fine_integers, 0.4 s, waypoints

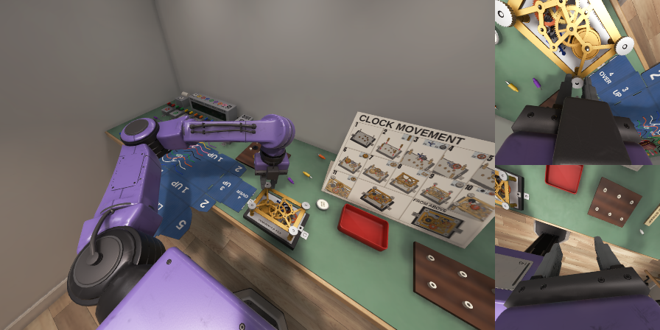R 370 -247 315, 0 0 -100, 46 -89 0, 62. L 439 163 90, 0 0 -100, -56 83 0, 23. Base. Head 32 46. Camera 118 42 536, 58 37 -72, 53 -85 0
37018,-24698,31487,-30513,-7450,-52,6183,43887,16348,9030,9221,-30025,-59,2286,0,0,0,5608,8105

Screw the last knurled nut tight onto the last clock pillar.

37020,-24666,31501,-30520,-7451,-54,6183,43914,16515,8912,-8009,-30394,-54,0,3,0,-2,5606,8105
